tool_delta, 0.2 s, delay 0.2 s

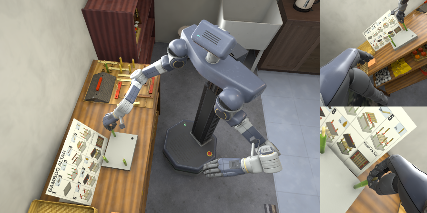R -304 1222 604, 0 100 0, -99 0 -14, 0, tips 15 42 124, 24 52 125, 6 51 125, -10 40 64, -21 39 57. L 258 979 279, -24 97 2, 97 24 -6, 96, tips 15 12 123, 21 -106 124, 4 -106 125, -13 -107 122, -28 -104 102. Base. Camera 1374, 0 85 53, 100 0 0

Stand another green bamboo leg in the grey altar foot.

R500499509t500505499i499495500m500497499r500501497l501501497 L500500500 B500500500
